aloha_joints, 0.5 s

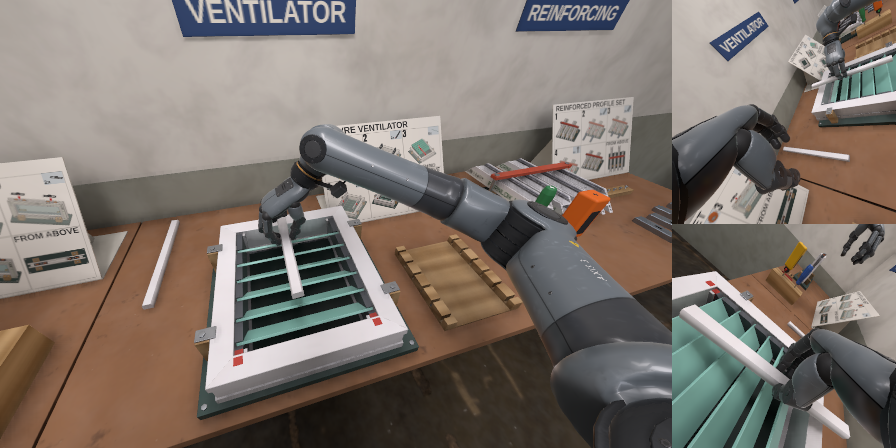R joints 69 44 -50 96 100 -73 -36, 569 6 119, 5 1 -100, -9 100 0, 16, tips 16 30 123, 25 63 124, 6 63 124, -13 42 57. L joints 53 109 -34 89 139 -72 -41, 526 454 297, 12 -11 -99, -71 69 -16, 42, tips 17 -17 123, 26 -76 124, 6 -76 125, -13 -40 67. Torso joints 552. Base. Camera 134 -18 499, 76 -16 -63, -21 -98 0
[0.917, 1.911, -0.602, 1.547, 2.421, -1.258, -0.720, 0.44, 0.017, -0.017, 0.123, 0.026, -0.076, 0.124, 0.006, -0.076, 0.125, -0.013, -0.040, 0.067, 1.204, 0.772, -0.877, 1.672, 1.750, -1.274, -0.623, 0.17, 0.016, 0.030, 0.123, 0.025, 0.063, 0.124, 0.006, 0.063, 0.124, -0.013, 0.042, 0.057, 0.552, 0.000, 0.000, 0.000]

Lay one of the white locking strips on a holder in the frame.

[0.918, 1.910, -0.602, 1.546, 2.420, -1.259, -0.721, 0.44, 0.017, -0.017, 0.123, 0.026, -0.076, 0.124, 0.006, -0.076, 0.124, -0.013, -0.040, 0.067, 1.070, 0.976, -0.774, 1.710, 1.845, -1.363, -0.798, 0.01, 0.021, 0.060, 0.111, 0.024, 0.049, 0.119, 0.006, 0.049, 0.118, -0.013, 0.042, 0.057, 0.552, 0.000, 0.000, 0.000]
